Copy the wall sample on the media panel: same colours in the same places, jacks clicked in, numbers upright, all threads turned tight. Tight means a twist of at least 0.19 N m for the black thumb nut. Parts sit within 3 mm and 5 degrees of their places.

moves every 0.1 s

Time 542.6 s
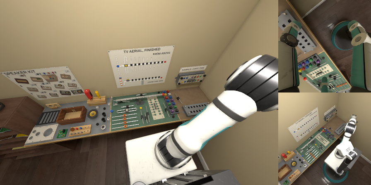C550 R645650329500600500403500478158t500410647i585472647m553573647r447573647l415472647e568538285

R499499500
Ri502499499l498499499
Ri510497495l490497495
Ri519494489l481494489
Ri518494489l482494489
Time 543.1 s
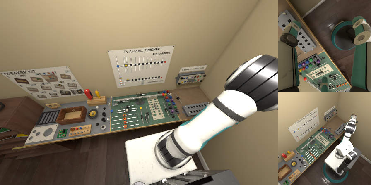C550 R645650329500600500403500478158t500410647i598468640m553573647r447573647l402468640e568538285

Ri516495489l484495489
Ri512496491l488496491
Ri507498494l493498494
Ri504499496l496499496
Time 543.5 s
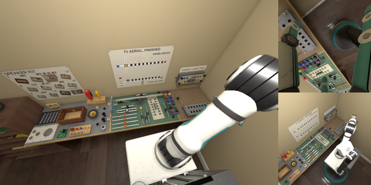C550 R645650329500600500403500478158t500410647i611464631m553573647r447573647l389464631e568538285

hold
R497500503500505500500t500504500m498497500r502497500
R493500509500512500500t500507500m496494500r504494500
R488500518500523500500t500510500m494492500r506492500
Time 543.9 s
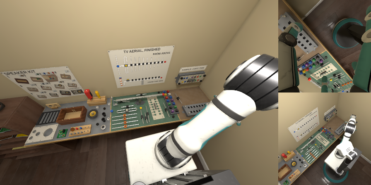C550 R643650332500600500400500491153t500415647i612464629m550568647r450568647l388464629e568538285

R483499527500535500500t500510500m494492500r506492500
R480500532500541500500t500509500m494492500r506491500
R479500533500542500500t500507500m494491500r506491500
R479500532500543500500t500505500m494491500r506491500
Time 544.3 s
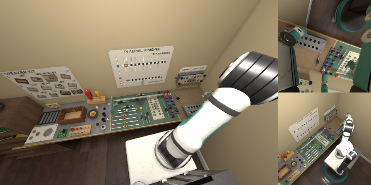C550 R635651345500600500413500549128t500427647i613464629m542558647r458558647l387464629e566538289

R479500532500543500500t500505500m494491500r507491500
R479500532501542500500t500506500m493491500r507491500
R479500532501542500500t500507500m493491500r507491500
R481499530500540500500t500508500m493491500r507491500
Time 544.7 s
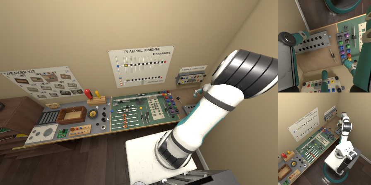C550 R626651360500600500459500591106t500434647i613464629m534547647r466547647l387464629e565539294

R485499523500531500500t500508500m493491500r507491500
R490500514501521500500t500509500m493491500r507491500
R495499506501511500500t500508500m493490500r507490500
Rt500508500m493490500r507490500
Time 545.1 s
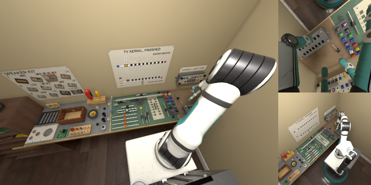C550 R623651365500600500484500599084t500443647i613464629m528538647r473538647l387464629e564540297

Rt500509500m493490500r507490500
Rt500510500m493490500r507490500
Rt500511500m493490500r507490500
Rt500511499m496495499r504495499
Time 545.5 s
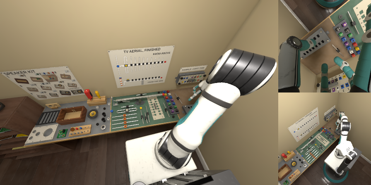C550 R623651365500600500485500599058t500455647i613464629m519527647r481526647l387464629e564540297

Rt500512499m496495499r504495499
R500499498t500512500m497496500
Rt500512500m498497500
Rt500504499m497496499r503496499
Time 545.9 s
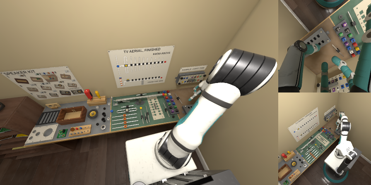C550 R623651365500600500485500599040t500469647i613464629m516522647r484522646l387464629e564540297

R499499499t500516492i498500502m490486492r510486493l502500502
Rt500502500i501500500m501500500r500500501l499500500
Rt500506498i499500501m497496498r502497498l501500501 B500496500
Rt500511495i495502504m495493496r505493495l505502504 B499485500
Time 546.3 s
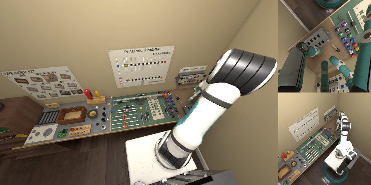C550 R623650365500600500485500599025t500478644i612464630m512516644r488516644l388464630e565540297

Rt500497502i499500500m503505502r497504502l501500500 B498471500
Ri502499498l498499498 B497460500
Ri503499498l497499498 B497456500
Rt500496502m503504502 B498461500
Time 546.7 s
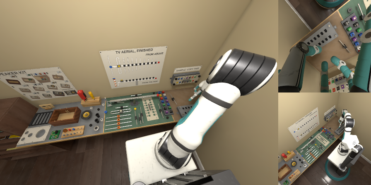C550 R623651365500600500485500599034t500475646i613463629m515520646r486520646l387463629e561540297

Ri501500500l499500500 B499473500
Rr499501500 B499489500
hold
R496497498
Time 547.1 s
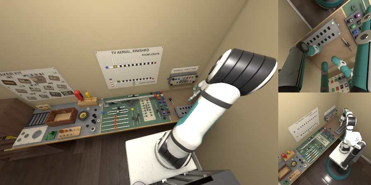C550 R622650365500600500484500599036t500474647i612464630m515521647r485521646l388464630e564540297

hold
hold
hold
hold
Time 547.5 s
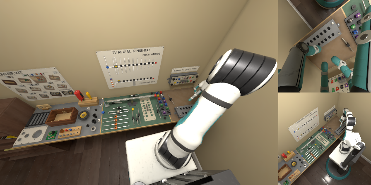C550 R623651365500600500485500599036t500474647i612464630m515521647r485521646l388464630e564540297

hold
hold
R499501499
R500505499e500506500
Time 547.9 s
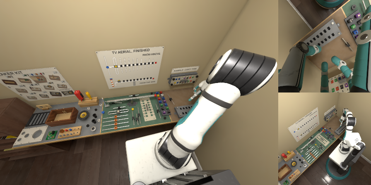C550 R623651365500600500485500599036t500474647i612464630m515521647r485521646l388464630e564540297

R500511499e500513500
R499517499e500519500
R499522499e500521501
R500525499e501522502
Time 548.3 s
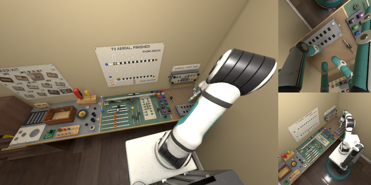C550 R623652365500600500484500599036t500474647i612464630m515521647r485521646l388464630e564539297

R500523499e501521501
R499520499e500520500
R499519499e500520500
R499519499e500520500
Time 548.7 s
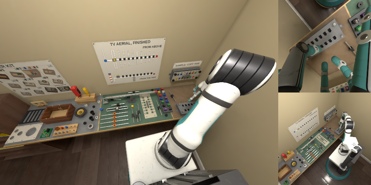C550 R623652365500600500484500599036t500474647i612464630m515521647r485521646l388464630e565539297

R500518499e500520500
R500519499e500520500
R500519499e500520500
R499519499e500520500
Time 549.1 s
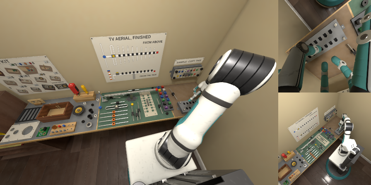C550 R623652365500600500485500599036t500474647i612464630m515521647r485521646l388464630e565539298

R499519499e500520500
R499519499e500520500
R500518499e500520500
R500518499e500520500
